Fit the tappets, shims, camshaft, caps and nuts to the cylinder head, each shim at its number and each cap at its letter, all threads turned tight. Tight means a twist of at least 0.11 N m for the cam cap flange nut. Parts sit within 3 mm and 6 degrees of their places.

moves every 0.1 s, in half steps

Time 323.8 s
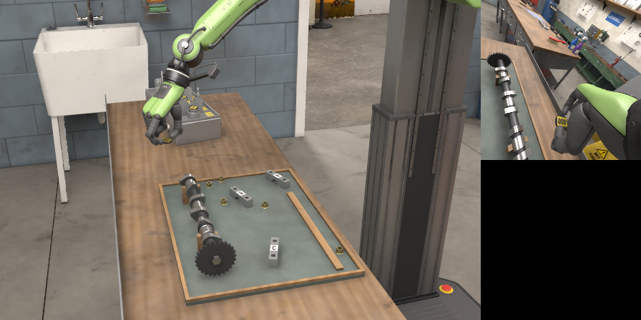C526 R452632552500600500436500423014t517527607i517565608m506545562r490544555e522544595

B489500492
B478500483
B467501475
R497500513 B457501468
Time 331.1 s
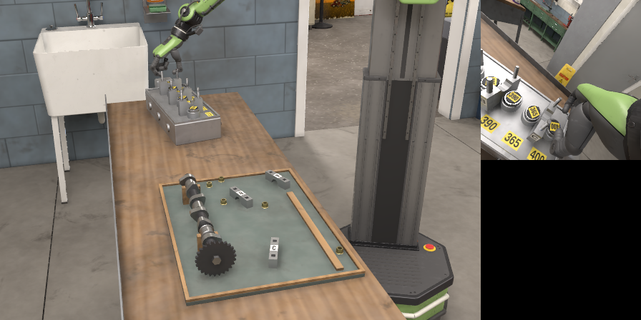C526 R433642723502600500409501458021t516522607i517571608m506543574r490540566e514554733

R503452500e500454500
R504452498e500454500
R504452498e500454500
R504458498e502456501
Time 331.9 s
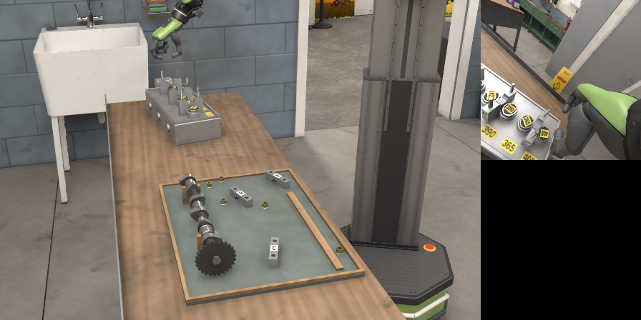C526 R434629723500600500409500458021t516522607i517571608m506543574r490540566e514540733

hold
hold
hold
B503500501
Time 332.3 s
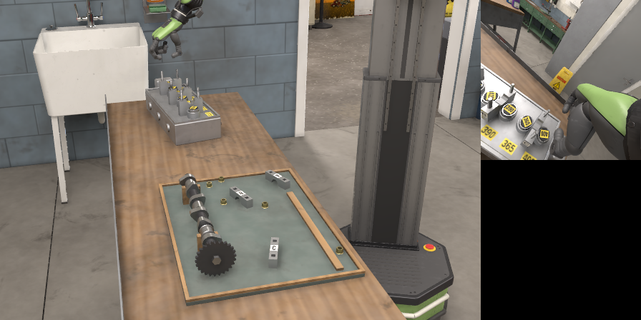C526 R434629723500600500409500458021t516522607i517571608m506543574r490540566e514540733

B508500502
B513500503
R500500494 B517500504
B521500506
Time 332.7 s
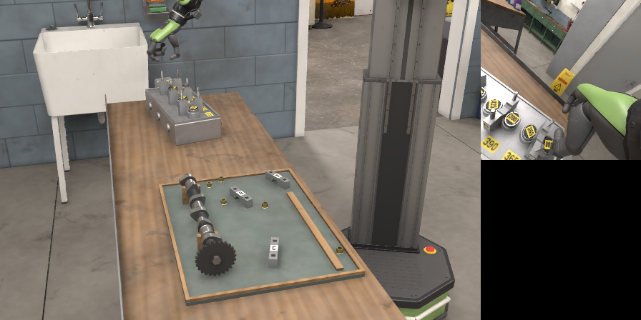C526 R433629715500600500410500457021t516522607i517571608m506543574r490540566e513540727

B525500507
B529500507
B533500508
B537500510
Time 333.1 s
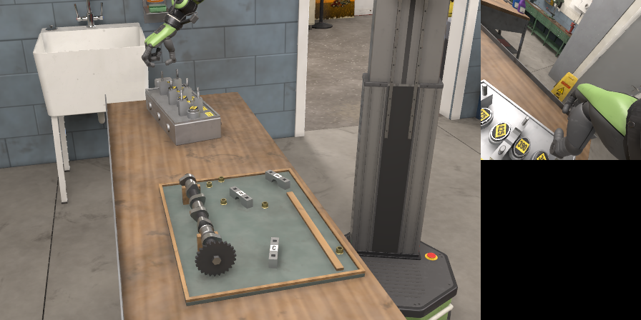C526 R431629698500600500411500455021t516522607i517571608m506543574r490540566e511540713

B541500511
B545500512
B548501514
B551501515
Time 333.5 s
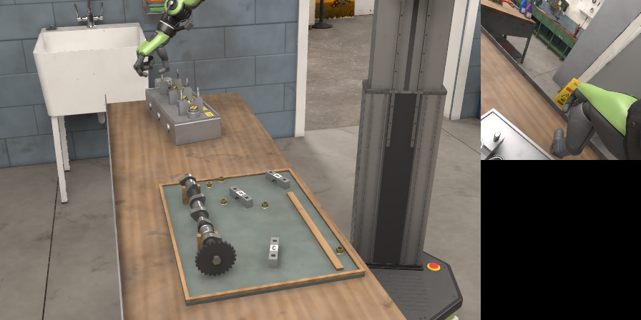C526 R428629671500600500413500451021t516522607i517571608m506543574r490540566e508540690

B555501514
B558501514
B561501516
B563501517
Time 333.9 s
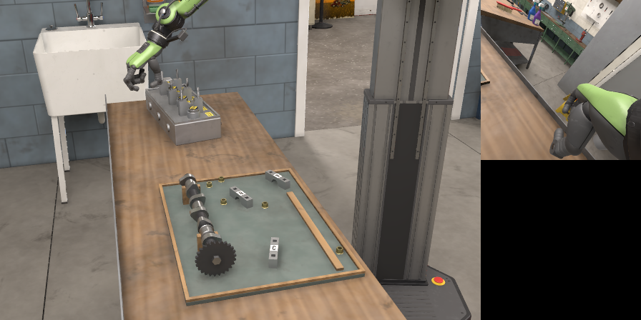C526 R427629637500600500415500447021t516522607i517571608m506543574r490540566e506540660

B565501517
B568501518
B570501518
B572501519
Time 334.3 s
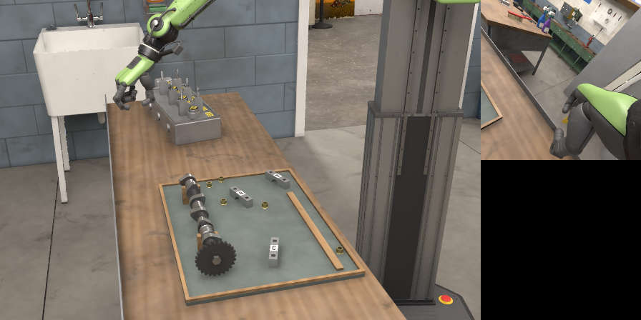C526 R427629597500600500418500443021t516522607i517571608m506543574r490540566e505540625

B574502520
R501498496 B574502521
B575502520
B577501519
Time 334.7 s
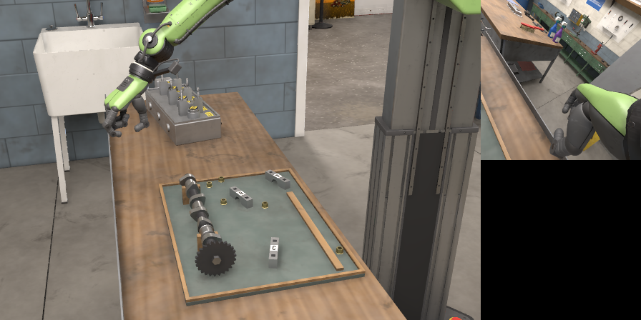C526 R429629557500600500421500438021t516522607i517571608m506543574r490540566e506540585

B578501519
R502500501 B577502521
B577502522
B578502520
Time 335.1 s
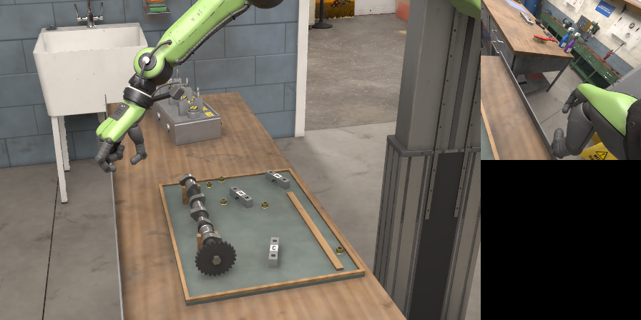C526 R436629507500600500426500433021t516522607i517571608m506543574r490540566e509540545

B578501519
B577502520
B575502520
B575502520
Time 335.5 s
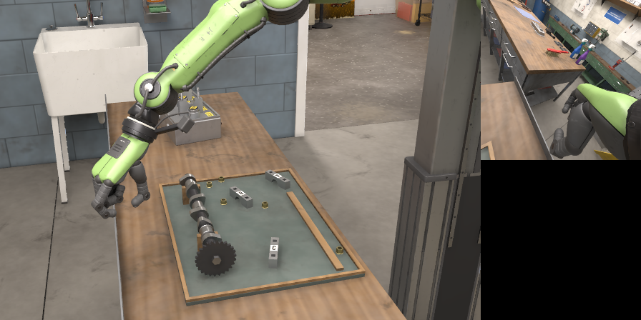C526 R444629462500600500430500429021t516522607i517571608m506543574r490540566e515540505

B573501518
R500498503 B572501518
B570501518
B568501519
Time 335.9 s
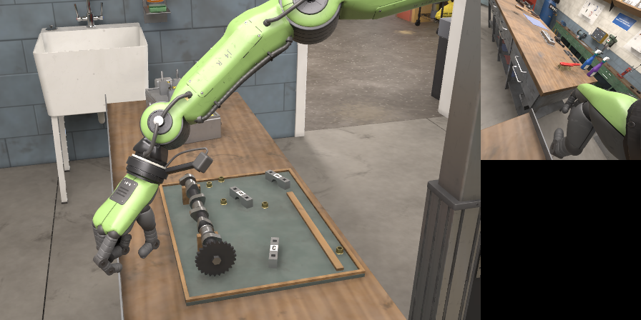C526 R454629423500600500434500425021t516522607i517571608m506543574r490540566e523540468

B565501518
B563501517
B560501516
B558501516
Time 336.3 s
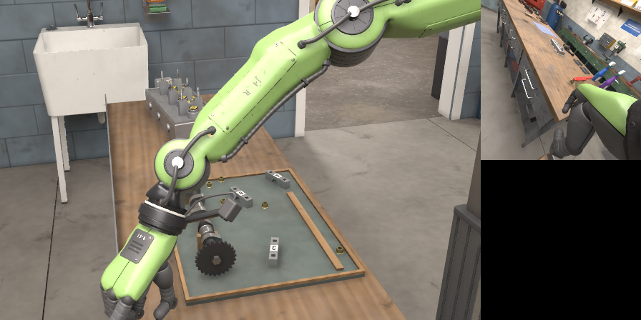C526 R465629387500600500438500422021t516522607i517571608m506543574r490540566e532540436

B554501515
B551501513
B548501512
B545501511
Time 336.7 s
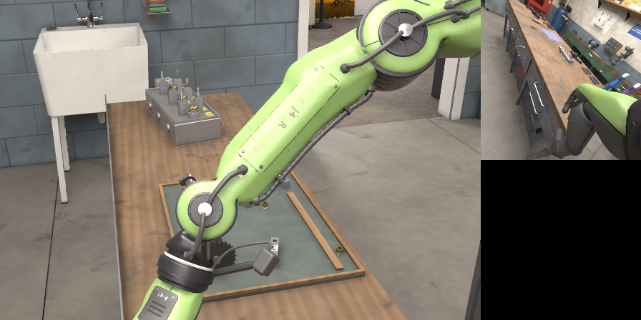C526 R475629359500600500441500419021t516522607i517571608m506543574r490540566e540540410

B541501510
B536501509
B532501508
B529501507
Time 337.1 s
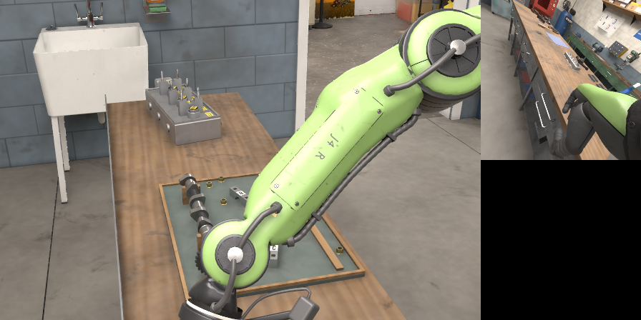C526 R483629339500600500444500417021t516522607i517571608m506543574r490540566e547540391

B525500505
B521500503
B516500503
B512500504
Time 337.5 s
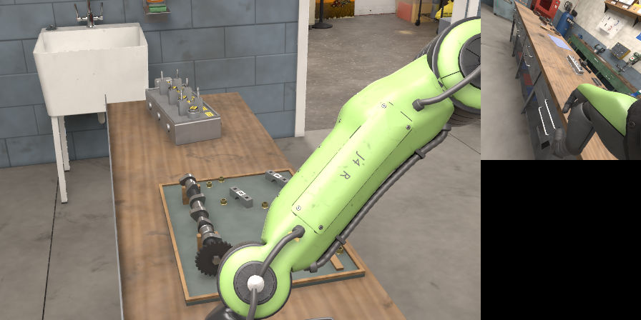C526 R487629331500600500444500417021t516522607i517571608m506543574r490540566e551540381

B507500503
hold
B500500497
B500500489
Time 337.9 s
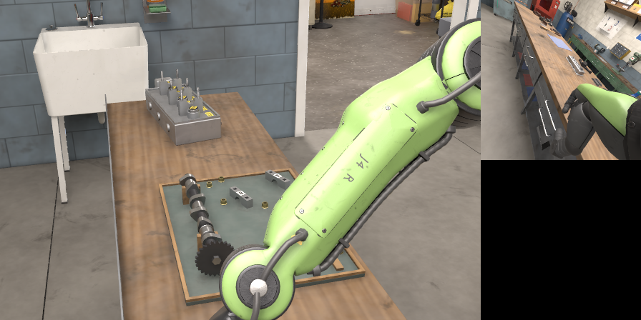C526 R487629330500600500444500417021t516522607i517571608m506543574r490540566e551540380

B500500477
R500500503 B500500466
B500500456
R499500504 B500500447
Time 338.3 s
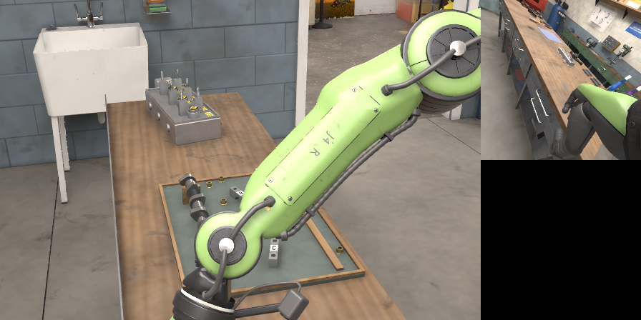C526 R478629350500600500435500424021t516522607i517571608m506543574r490540566e548540390

B500500438
R500498503 B501500432
R500498503 B501500427
R502500501500502500500 B500500422
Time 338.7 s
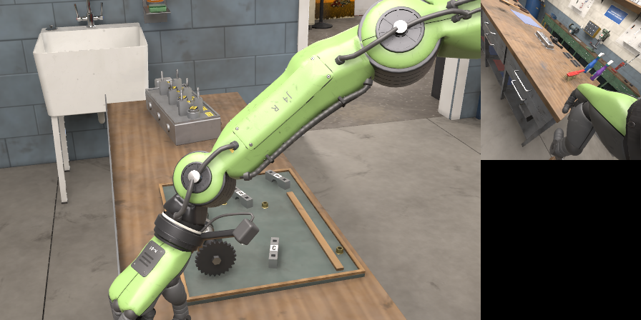C526 R466629390500600500421500438021t516522607i517571608m506543574r490540566e543541414

R502500501 B500500419
R500498503500500500500 B500500418
B500500418
B500500419
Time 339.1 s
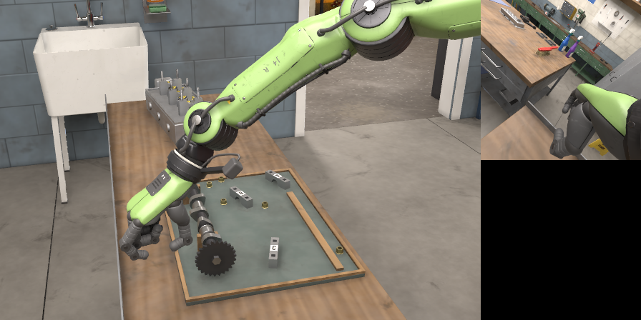C526 R463629434500600500410500457021t516522607i517571608m506543574r490540566e544540444

B500501422
B500501427
R501500498 B500501432
B501501439
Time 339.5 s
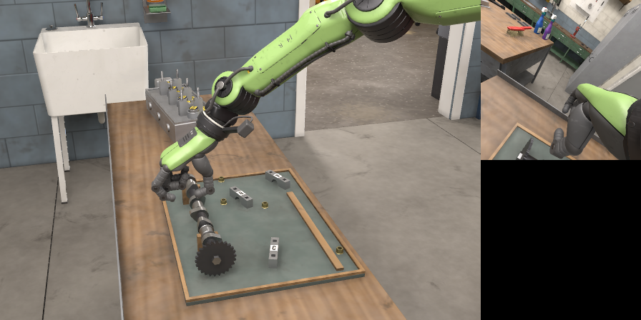C526 R470629478500600500403500477021t516522607i517571608m506543574r490540566e551541470

R500500497 B501501446
B500501455
R500498494 B500501465
B500501476
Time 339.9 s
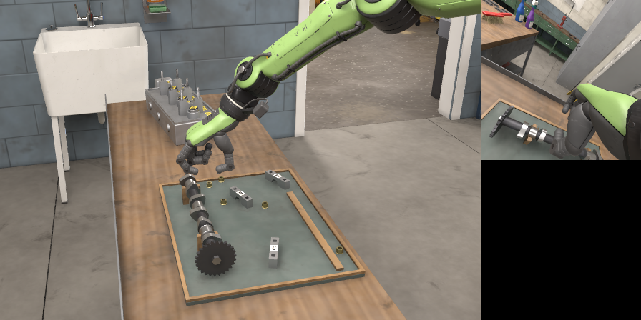C526 R479629504500600499400500491021t516522607i517571608m506543574r490540566e558540486

B501501486
R498500496
hold
hold
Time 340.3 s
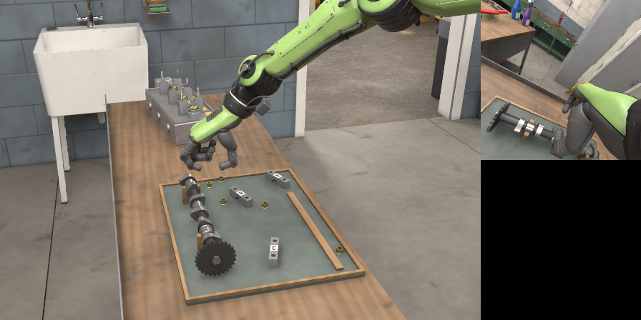C526 R480629508500600500400500494021t516522607i517571608m506543574r490540566e559540488

hold
hold
Ri500501501 B500500500
Rt501497506i499506508
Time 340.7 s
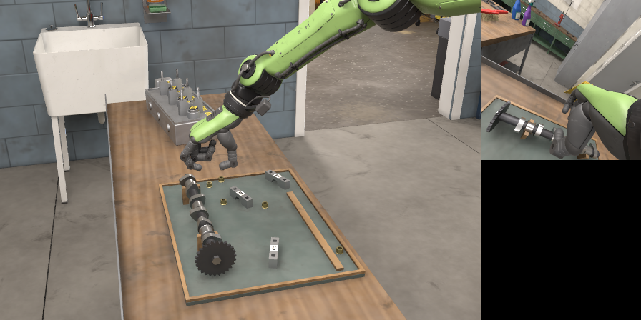C526 R480629508500600500400500494021t516522607i517572609m506543574r490540566e559540488

Rt502486515i498518516
Rt502475517i498528515
Rt498471510i500524508
Rt498479502
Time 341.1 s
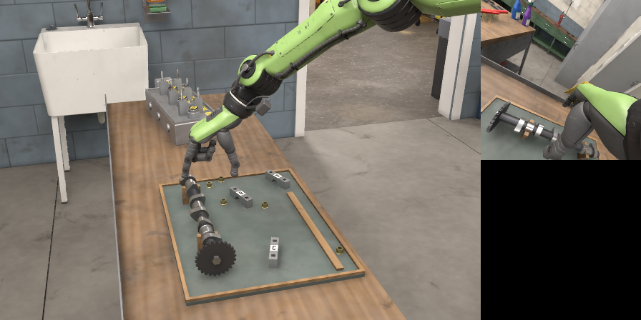C526 R480629508500600500400500494063t517495624i515602625m506543574r490540566e559540488

Rt497489499i501506499
hold
hold
hold
hold
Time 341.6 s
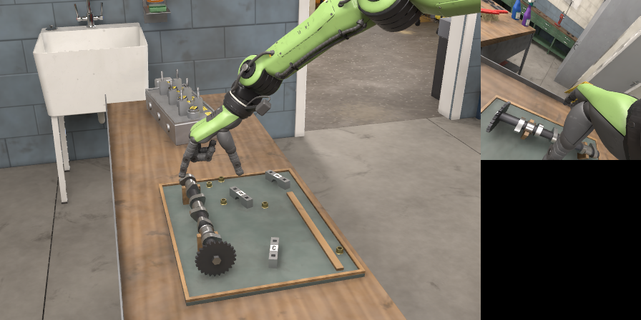C526 R480629508500600500400500494072t515488623i515605624m506543574r490540566e559540488

hold
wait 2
R490478515510492501500t500509501i500489502
R481458531523486501500t500516501i500482502
R474448536528482501500t500515501i500483501
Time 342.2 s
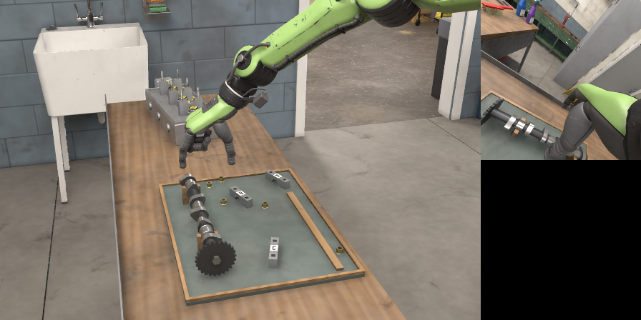C526 R478624513500599510401501487054t515499624i515592626m506543574r490540566e558538487

R475450529527482499500t500512500i500488500
R479458521521484500500t500503500i500498500
R486468517516490500500t500508500i500493500m500500499r500500499
R492484509508494499500t500502500i500499500m499500500r501500500
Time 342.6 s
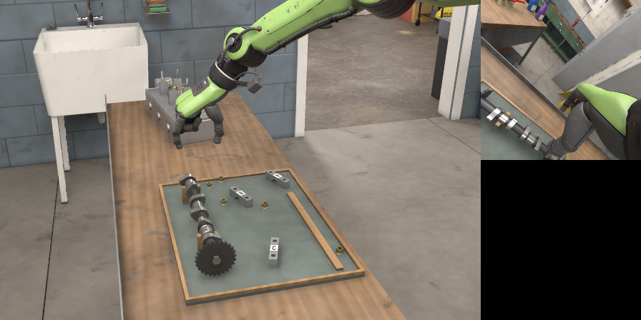C526 R474616517498597523402503478043t515506624i515585625m506543574r490540566e555535485

R499494502503498500500t500506500i500494500m500500499r500500499
Rt500502500i499500500m500500501r500500501
Rt500502500i500496500m501500500r499500500
R500500500i500501500m500500501r500500501
R500506500e500508500
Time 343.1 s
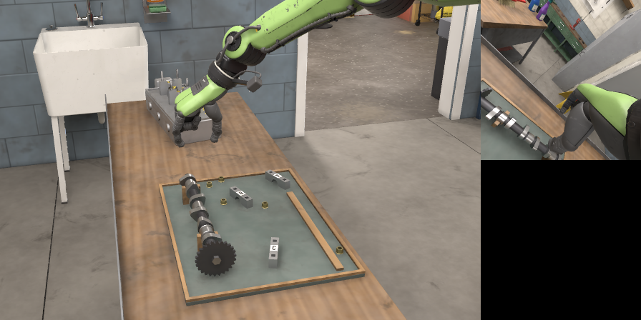C526 R473615518498597524403504477036t515511624i515580625m507543574r490540566e555534485

R500518500e500520500
R500532500e500532500
R500544500e502542501
R500554500e503548503
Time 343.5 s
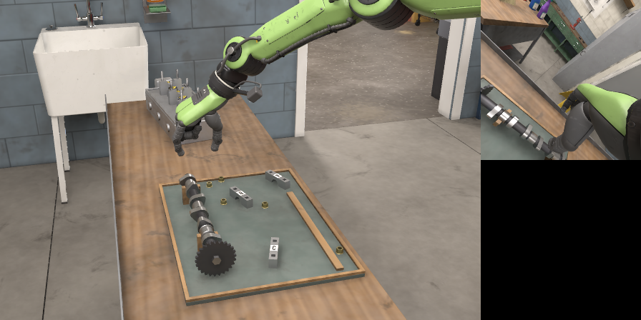C526 R473620518498597524403504477037t515511624i515582625m506543575r490540566e555540485

R500558500e503550503
R500554500e503548503
R499546502e500546500
R499546502e500546500
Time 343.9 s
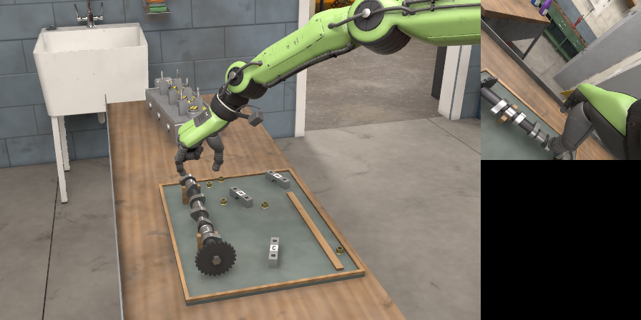C526 R474633518497597524403503477037t515511624i515582625m506543575r490540566e555551485

R496544502e500544500
R497546500e500546500
R499548502e500546500
R499548502e502546501
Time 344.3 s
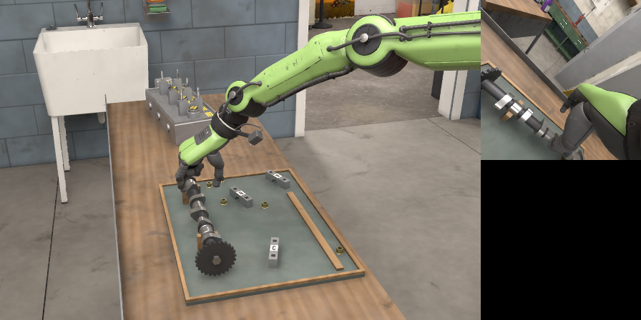C526 R474643518497597524403503477037t515511624i515582625m506543575r490540566e555561485

R499546502e500546500
R497542500e500544500
R497534500e497542497
R499522502e498530499
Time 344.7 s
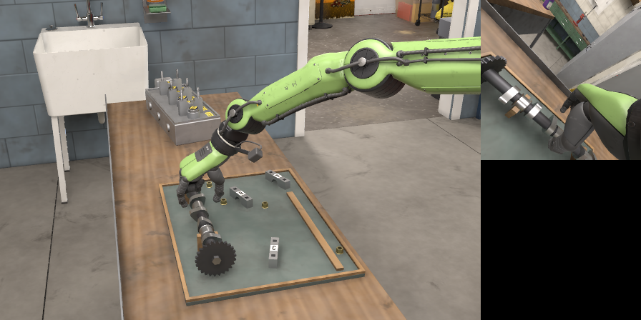C526 R473652518498597524403503477037t515511624i515582625m506543575r490540566e555571485

R500510500
hold
hold
hold
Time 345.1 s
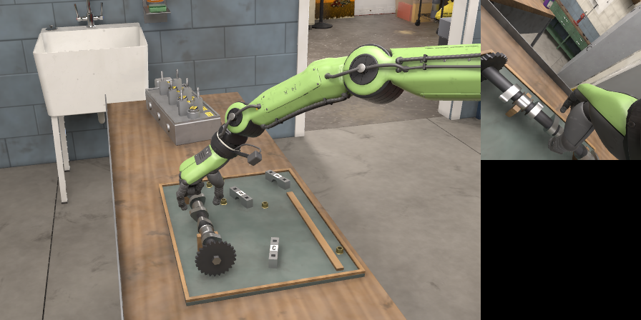C526 R473653518498597524403503477037t515511624i515582625m506543575r490540566e555572485

hold
R501516498502500504500
R504530498506500508500
R503532500506500511500
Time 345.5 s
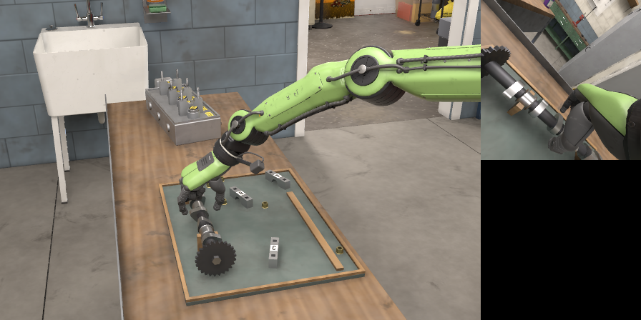C526 R474657518494596527403501477037t515511624i515582625m506543575r490540566e556573485

R503528500505500510500
R503524500503500508500
R503522500502500507500
R501514498500500506500
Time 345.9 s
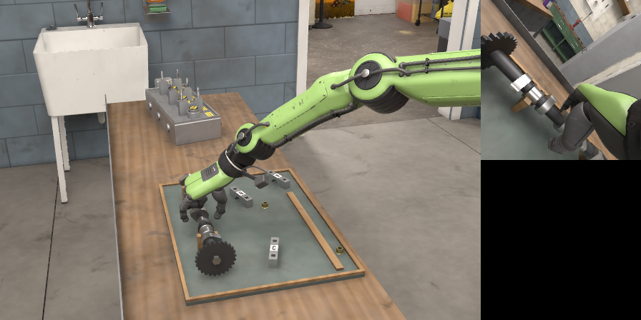C526 R474662518489595529403495477037t515511624i515582625m506543575r490540566e558577487

hold
hold
hold
Rt500505500i500495500
hold
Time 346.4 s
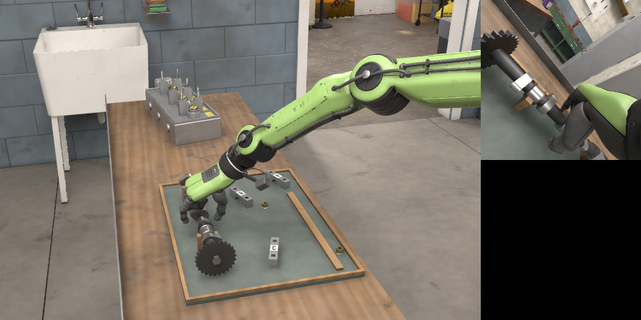C526 R474662518488595529403495477036t515512624i515581625m506543575r490540566e558578487

Ri500495500
Rt500504500i500495500
Rt500504500i500495500
Ri500495500
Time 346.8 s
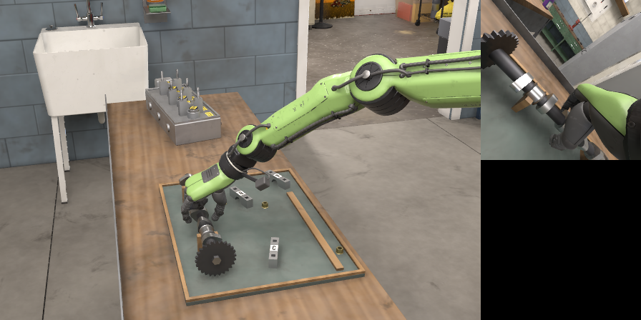C526 R474662518488595529403495477027t515518624i515575625m506543575r490540566e558578487

Rt500504500i500495500
Rt500504500i500495500
Rt500504500i500499500
Rt500504500
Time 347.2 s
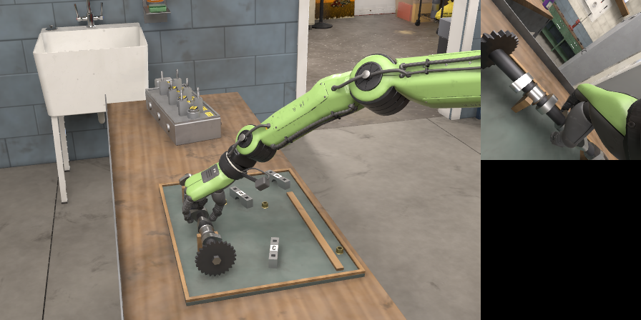C526 R474662518488595529403495477021t515522624i515571626m506543575r490540566e558578487

Rt500505500
Rt500505500
Rt500505500
Rt500505500
